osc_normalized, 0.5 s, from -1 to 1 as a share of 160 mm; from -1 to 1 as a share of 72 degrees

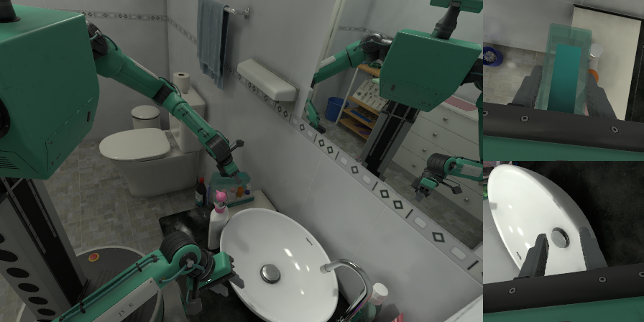R 557 -220 184, 62 5 -78, -77 -12 -62, 40. L 579 305 115, 44 20 -87, 42 -91 1, 52. Base. Camera 487 -559 852, 10 80 -60, 99 -3 13

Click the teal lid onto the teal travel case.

[0.000, 0.000, 0.000, 0.000, 0.000, 0.000, 0.28, 0.021, 0.011, 0.337, 0.063, -0.136, 0.005, 0.21, 0.000, 0.000, 0.000]
